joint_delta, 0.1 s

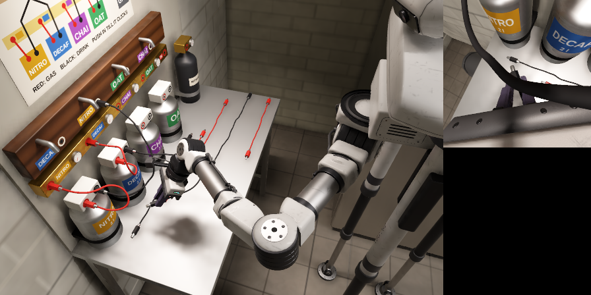R joints -73 88 98 116 -51 -79 -83, 763 183 128, 45 32 -83, 56 -83 -1, 17. Torso joints 644. Base. Camera 357 671 987, 25 -64 -73, -95 -32 -4

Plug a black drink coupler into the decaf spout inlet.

R473534441507431508585483 T503
